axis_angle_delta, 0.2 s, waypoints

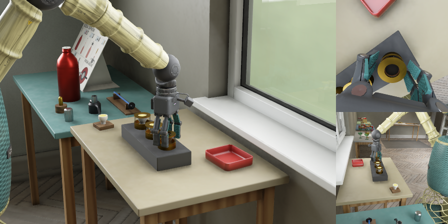R 701 0 85, 0 0 -100, -52 -85 0, 74. Camera 580 -1669 746, 7 94 -32, 100 -8 -1

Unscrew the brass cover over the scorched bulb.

position: 0.0 -0.1 0.0; rotation: -0.18 -0.54 -0.82 0.8
